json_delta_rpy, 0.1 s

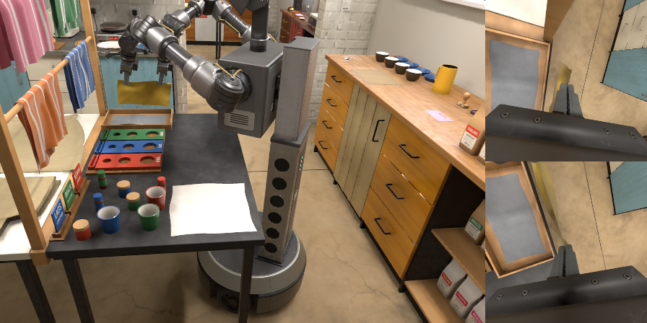R 554 -114 156, 29 -13 -95, 41 -88 25, 2. L 692 -40 156, 29 -13 -95, 42 -87 25, 2. Base. Camera -345 1262 722, 27 -81 -52, -93 -35 5

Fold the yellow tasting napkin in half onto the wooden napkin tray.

{"right": {"position": {"x": 0.2, "y": 1.5, "z": -7.1}}, "left": {"position": {"x": 0.6, "y": 0.2, "z": -6.2}, "rotation": {"roll": 0.0, "pitch": -0.2, "yaw": -0.5}}}
